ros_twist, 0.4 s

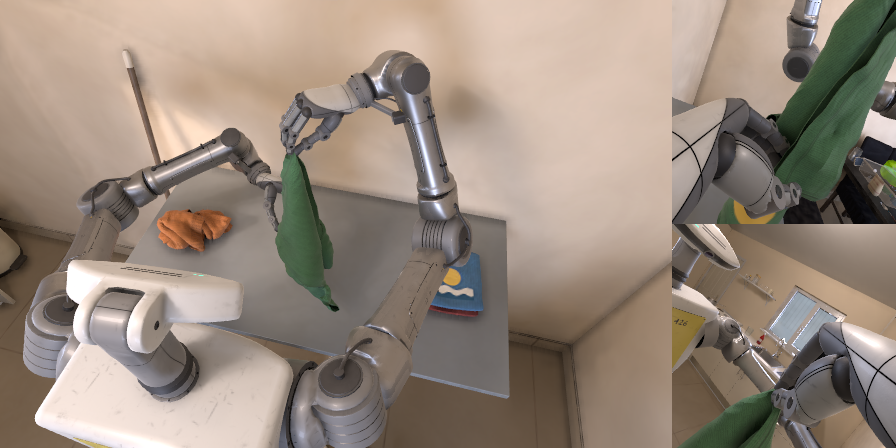R 496 -48 572, -33 47 -82, -47 67 57, 0, tips 19 50 131, 19 62 136, 6 58 135, -11 55 132. L 509 2 304, -86 -28 -42, -25 96 -13, 24, tips 15 -32 134, 25 -71 135, 6 -73 135, -11 -71 131. Base. Camera -73 -248 1104, 60 13 -79, 22 -98 1

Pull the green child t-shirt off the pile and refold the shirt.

right_twist: {linear: {x: 0.000, y: 0.000, z: 0.000}, angular: {x: 0.00, y: 0.00, z: 0.00}}
right_gripper: {position: 0.000}
right_thumb: {thumb_x: 0.000, thumb_y: 0.000, thumb_z: 0.000}
right_index: {index_x: 0.000, index_y: 0.000, index_z: 0.000}
right_middle: {middle_x: 0.000, middle_y: 0.000, middle_z: 0.000}
right_ring: {ring_x: 0.000, ring_y: 0.000, ring_z: 0.000}
left_twist: {linear: {x: 0.000, y: -0.008, z: 0.001}, angular: {x: 0.00, y: 0.00, z: 0.00}}
left_gripper: {position: 0.011}
left_thumb: {thumb_x: 0.005, thumb_y: -0.039, thumb_z: -0.010}
left_index: {index_x: -0.001, index_y: 0.020, index_z: -0.003}
left_middle: {middle_x: 0.000, middle_y: 0.013, middle_z: -0.004}
left_ring: {ring_x: 0.000, ring_y: 0.015, ring_z: 0.000}
cmd_vel: {linear: {x: 0.000, y: 0.000}, angular: {z: 0.000}}
